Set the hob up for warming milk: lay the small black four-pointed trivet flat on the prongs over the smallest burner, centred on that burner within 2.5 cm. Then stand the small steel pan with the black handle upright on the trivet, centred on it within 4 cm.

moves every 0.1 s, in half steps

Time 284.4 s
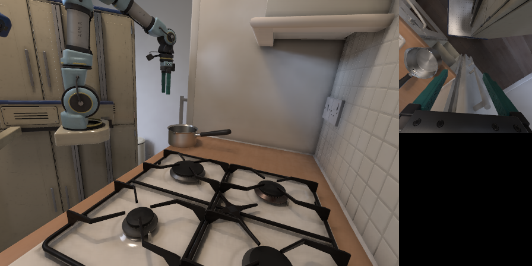C517 R458531487500600499460501592080e394435433

hold
R505502484500502500500
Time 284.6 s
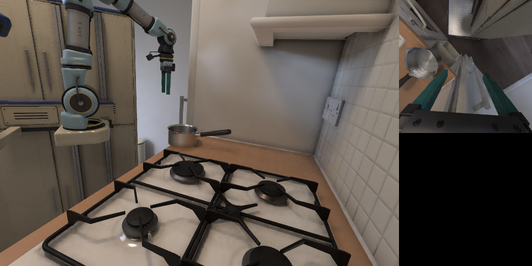C517 R458531487500600499460501592080e394435433

R516506460500506500500
R526512434500510500500
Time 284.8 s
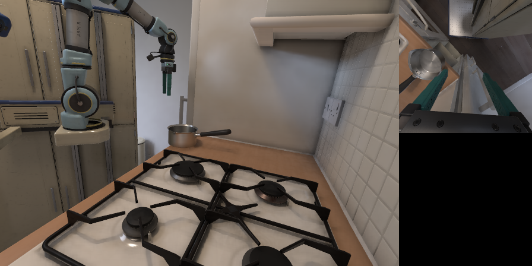C517 R461532482500600499462501593080e393435433

R534516415500514500497
R540518402500516500500
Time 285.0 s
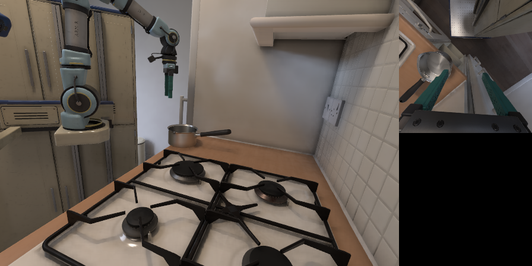C517 R464534472500600500468500595077e392435432

R543520397500516500500
R542520396500516500500
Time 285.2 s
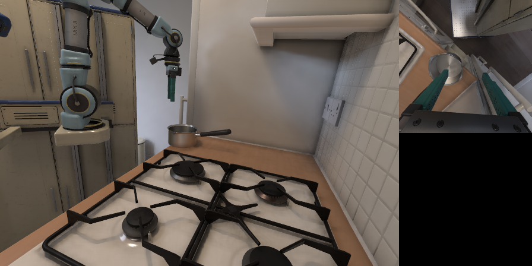C517 R469536461499600500473500596077e393435431

R540520397498518499497
R540520397498518499500
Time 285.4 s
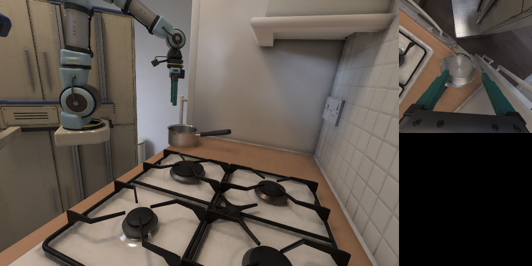C517 R473539450500600500480500598074e395435430

R543520397498516499500
R543520397498516499500
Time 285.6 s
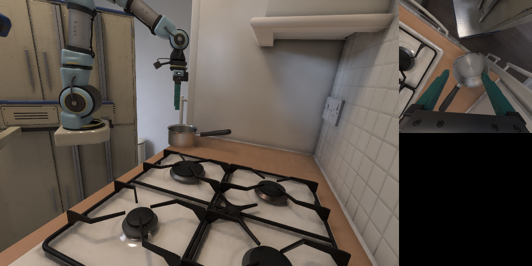C517 R478541439500600500486500599074e398435430

R542520399500516500500
R540520397501516498500
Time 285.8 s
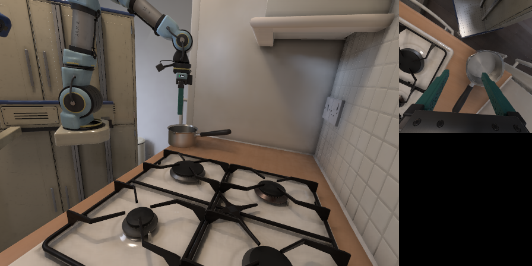C517 R483543428499600500492500600074e403436429

R542518396499516497496
R540518397498516499500
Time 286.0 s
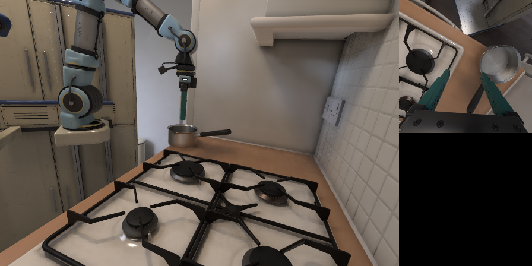C517 R487545417500600500498500600070e408436428

R542520399498516499500
R542520399498518499500
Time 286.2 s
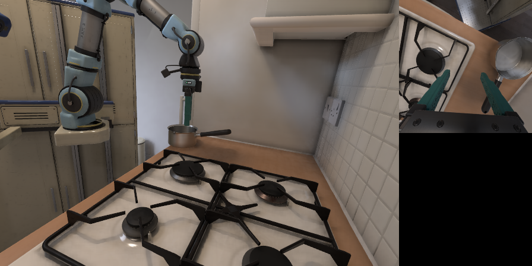C517 R491548406500600500504500600070e414438426

R542520399498518499500
R540520397500516500500
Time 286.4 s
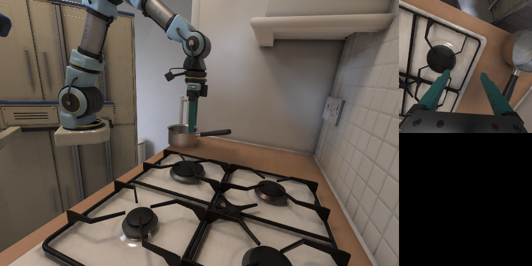C517 R495549398500600500509500600070e421440423

R540518397500516500496
R540518397498516499500
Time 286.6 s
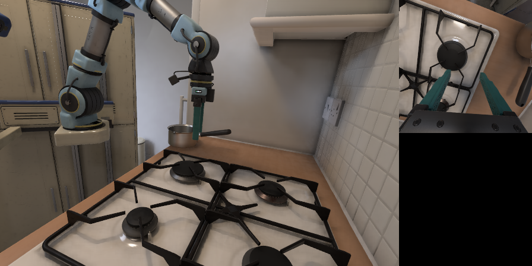C517 R500552384499600500517500599066e428443419

R542520399498516499500
R540520397499516497500
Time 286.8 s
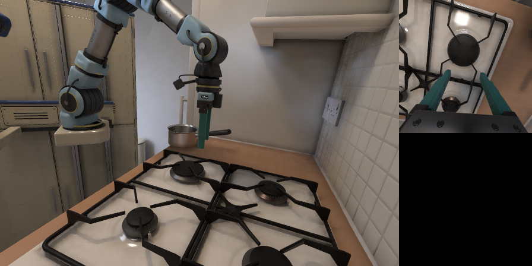C517 R505554373499600500523500597066e435447415

R540520397501516498500
R539518399500516500500
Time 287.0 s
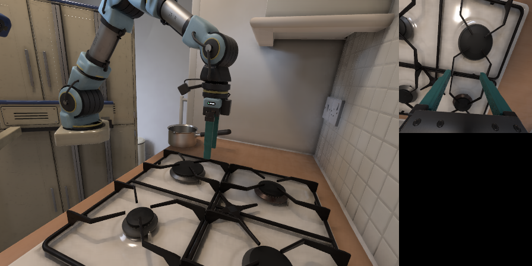C517 R508556365500600501527500596066e441452409

R541520400498516499497
R541518400498516499500
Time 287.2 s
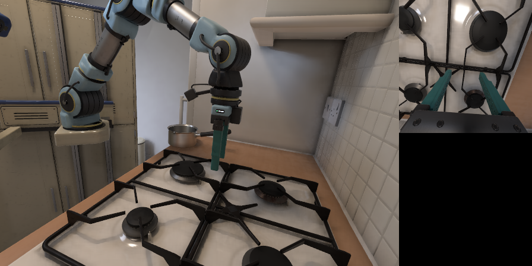C517 R514559351500600500534500594063e447458403

R539518404499516497500
R532516418499514497500
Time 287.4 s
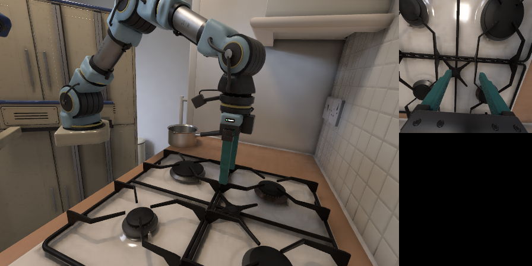C517 R518561341500600500540500592063e453464397

R522510440498510499500e531544467
R515506467500506500500
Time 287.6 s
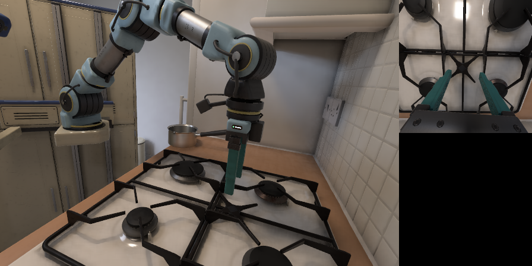C517 R520562335500600500543500590063e456469393

R506502487
R499498497
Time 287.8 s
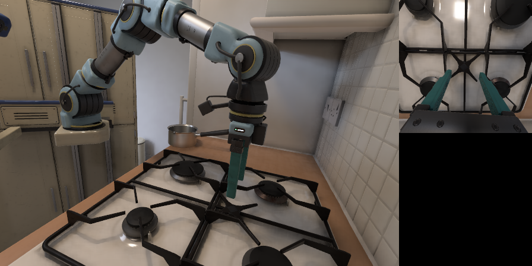C517 R521562334500600501543500590063e457471392

hold
hold
hold
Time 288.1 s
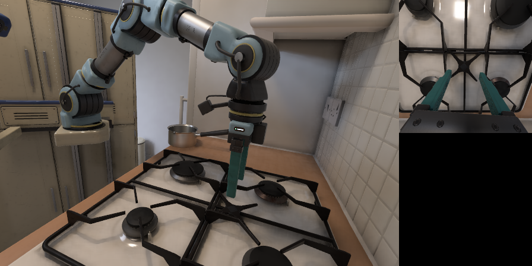C517 R521562335500600500543500590063e457471392

hold
R499496502
hold
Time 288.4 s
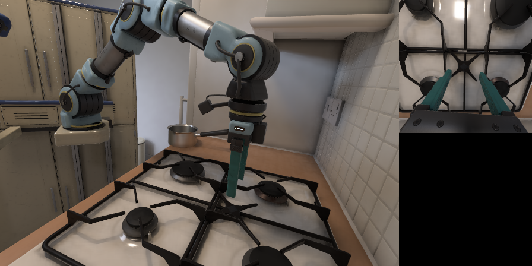C517 R521562335500600500543500590063e457471392

hold
R498502499500500500492
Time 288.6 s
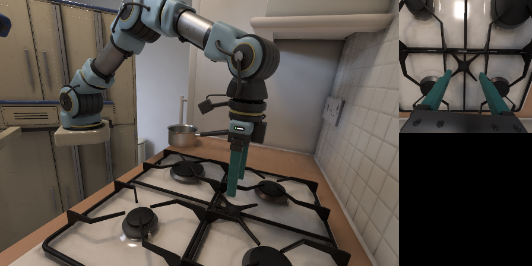C517 R521562335500600500543500590063e457471392

R499524497
R500548493500500500492
